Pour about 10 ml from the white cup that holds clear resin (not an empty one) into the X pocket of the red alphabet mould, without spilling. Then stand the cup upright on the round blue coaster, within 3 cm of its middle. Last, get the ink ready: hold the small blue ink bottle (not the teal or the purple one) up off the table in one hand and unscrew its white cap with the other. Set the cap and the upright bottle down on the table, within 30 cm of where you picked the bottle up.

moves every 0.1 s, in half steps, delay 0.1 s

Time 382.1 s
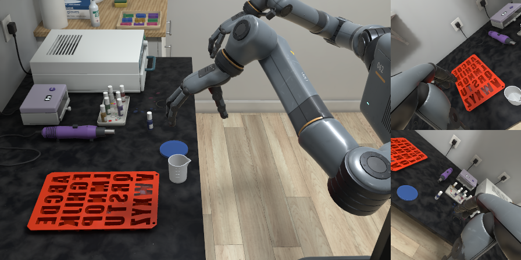C535 R530636564500600500400500497096t517487622i529606624m506607625r482607621e627630598 L502625453500600500600500503096t517513622i529394624m506393625r482393621e569610378

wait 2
Lr501511502
Lr504542495
Lr505563468
Lr504551450
Lr501524457
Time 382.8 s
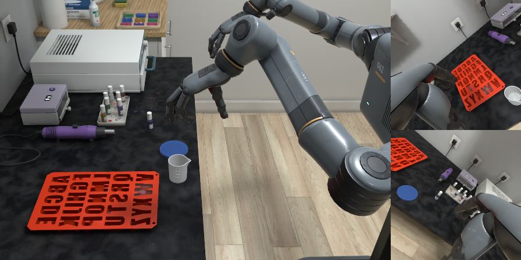C535 R530636564500600500400500497096t517487622i529606624m506607625r482607621e627630598 L502625453500600500600500503096t517513622i529394624m506393625r487449603e569610378

hold
Lr500501493
Lr500500495
Lr500499496
Rr501490501
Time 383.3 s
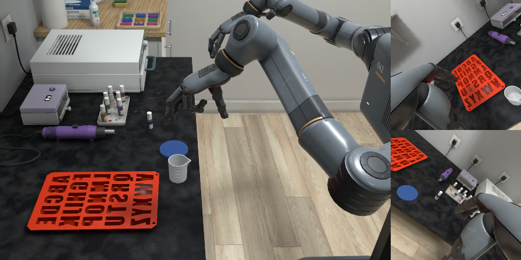C535 R530636564500600500400500497096t517487622i529606624m506607625r482607621e627630598 L502625453500600500600501503096t517513622i529394624m506393625r487461569e569610378

Rr504458495
Rr505437468
Rr504449448
Rr501477454
hold
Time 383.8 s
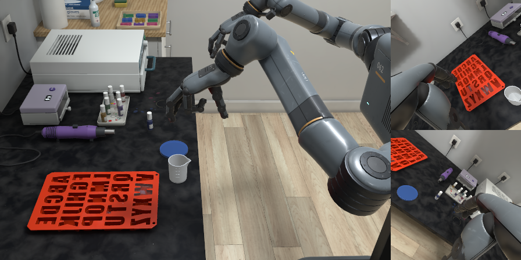C535 R530636564500600500400500497096t517487622i529606624m506607625r487540574e627630598 L502625453500600500600500503096t517513622i529394624m506393625r487460567e569610378

Rr500500492
Lt500499500
R495502494498498499500t500506502i499494501m500494500r500500499 L502500494t500494502i499506501m500506500
R490504486496496499500t500511502i499489501m500488500 L504502487t500489502i499511501m500512500
R478510470495490496500t500506502i500497501m500497500 L507506469t500486502i499511501m500512500
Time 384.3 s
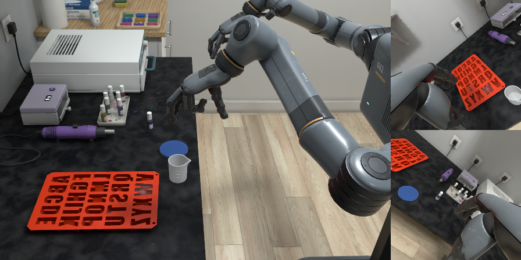C535 R529636562501600498400500496091t517492623i528599625m506601625r487540567e626630598 L503625452499600500600501502091t517507624i528401625m506399625r487460567e569610376

R464518454491484495500t500518503i499492502m500491500r500500498 L512510447t500489500i499512500m500512500
R450522437485478493500t500503500i500497500m500497500r500501500 L515514429t500491499i499512500m500512500
R440526423481472492500t500509501i500495500m500494500r500500499 L518516420t500492499i499511500m500512500
R435530418481470492500t501519500i499491501m500490500r500500497 L520516414t500488500i499511500m500512500
R433532417480472492500t500496498i500501499m500501500r500500501 L523518411t500488500i499512500m500512500
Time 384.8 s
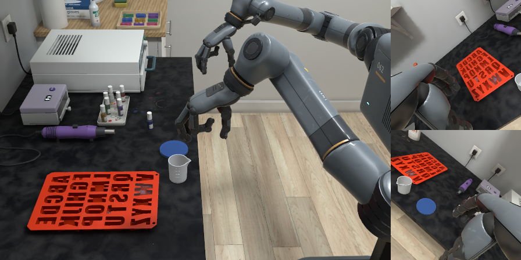C535 R515643545510599487404506474068t517508626i528592626m506592625r487540565e610625596 L507629433499600500600501503056t517491623i527419625m506418625r487460567e582613362

R433530417480472492500t500501500i500498500m500497500r500500501 L523518409t500489500i499511500m500512500e576490442
R434530415480472492500t499486498i501506499m500506500r500500502 L523516409t500491500i499506500m500505500e581484447
R436530416481472492500i500503499r500500501 L522516408t500498500i500503500m500504500e583480454
R438530416481472492500 L522518408t500498500e587474460
R435530418481472492500 L523516411t500500499i500502500m500501500e586460470
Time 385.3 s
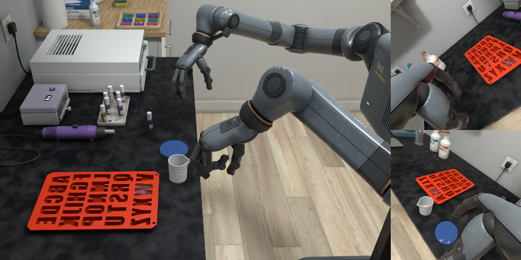C535 R498651522524593474415508448078t516500624i528594625m506595625r487540567e585634581 L513634408499600500600501502034t517479624i526429625m506429625r487460567e604608349

R434532415481472492500i500501500 L522514415t500494499i500504499m500503499r500500499
R434532415481470492500 L518514420t500498500i500501500m500501500
R434532415481470492500 L517514430500500500500t500498500i500501500m500502500
R443536420483474493500 L512508447i500498500m500499500
R457542428487480494500 L507504469m500499500r500500501
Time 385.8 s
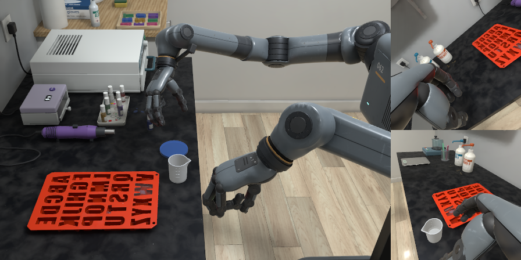C535 R482658502539586467431504428080t516499624i528595625m506595625r487540567e566633559 L518638389500600500600500502028t517476623i525431625m506431624r487460566e622597346

R474546442489484497500 L505502483
R493550454492488498500 L502500492
R504550468496494499500
R508538481
R507522492
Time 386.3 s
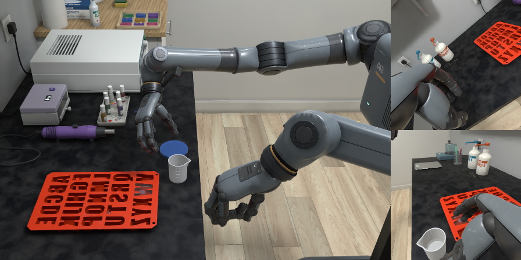C535 R479671489546582465440500420080t516499624i528595625m506595625r487540567e557629537 L518638385500600500600500502029t517476623i526430624m506430624r487460567e626592346

R505510497
hold
hold
R503504497t501501500i500499500m500499500
R506508494500498500500t501504500i500495500m500495500
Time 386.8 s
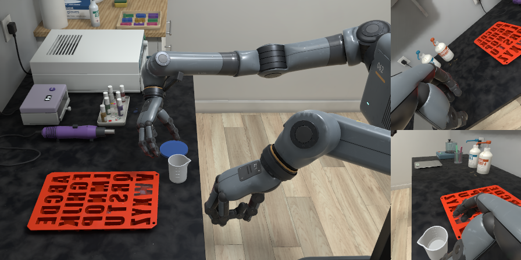C535 R480673488546582465440500420080t516499624i528595625m506595625r487540567e558632538 L518638385500600500600500502029t517476623i526430624m506430624r487460567e626592346

R512518489500496500500
R518526482500496500500t500504500i500495500m500495500
R523534478t500503500i500499500m500499500r500500499
R523536480500498500500t500501500i500499500m500499500r500499500
R522536484t500502500i500498500m500498500r500500499
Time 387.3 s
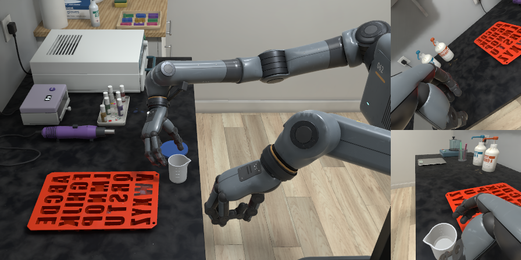C535 R484679484546582467442500419069t517504624i527590625m506590625r487540566e560636539 L518638385500600500600500502029t517476623i526430624m506430624r487460567e626592346

R519532485t500506500i500496500m500496499r500500498
R516524490t499500500i500499500m500499500r500500501
R510514495t500499500i500501500m500501500r500500501
Rt500497500
hold
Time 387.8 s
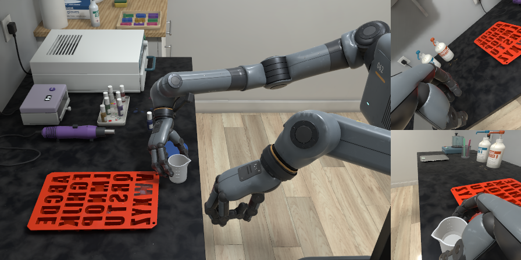C535 R488686481547582467442500419066t517506624i527588625m506588625r487540567e563642541 L518638385500600500600500502029t517476623i526430624m506430624r487460567e626592346

Rt500502500i500497500m500497500
Rt500504500i500495500m500495500
Rm500495500
Rt500504500i500495500m500495500
Rt500504500i500495500m500495500
Rt500504500i500495500m500495500
Rt500504500i500495500m500495500
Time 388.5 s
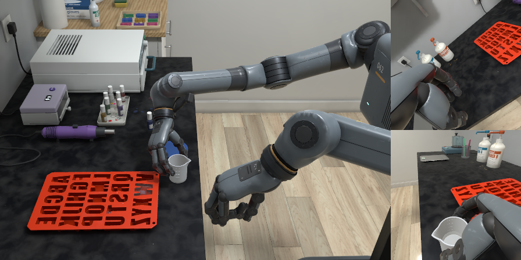C535 R488686481547582467442500419055t517510624i527581625m506582625r487540567e563643541 L518638385500600500600500502029t517476623i526430624m506430624r487460567e626592346

Rt500499500i500495500m500495500
Ri500495500m500495500
Rt500503500i500499500m500499500
Rt500509499i500499499m500500499r500500498
Rt500511499m500499499r500500497
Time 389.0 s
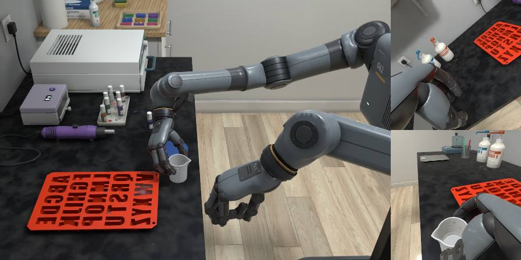C535 R488686481547582467442500419050t517510624i526576625m506576625r487540567e563643541 L518638385500600500600500502029t517476623i526430624m506430624r487460567e626592346

Ri500498499
Ri500495500m500495499r500500497
Rr500500497
Rt501507500i500495500m500495499r500500497
hold
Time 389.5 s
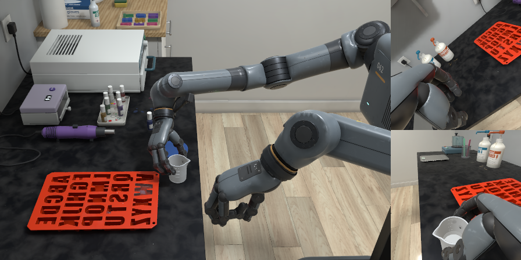C535 R488686481547582467442500419046t517514623i526576625m506576624r487540562e563643541 L518638385500600500600500502029t517476623i526430624m506430624r487460567e626592346

R500498500t501508500r500500497
R500490500
R500478500
R497464497499502502500r500501498
R494456494500504506500
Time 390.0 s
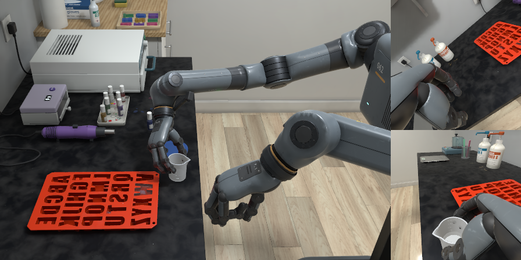C535 R488684481547582467442500419044t517515624i526576625m506576624r487540558e563642541 L518638385500600500600500502029t517476623i526430624m506430624r487460567e626592346

R487458488503508511500
R481468482506512516500t501508499i500495500m500495500r500502499e502494515
R472484475506516521500
R467496471507520525500
R466502467508522528500
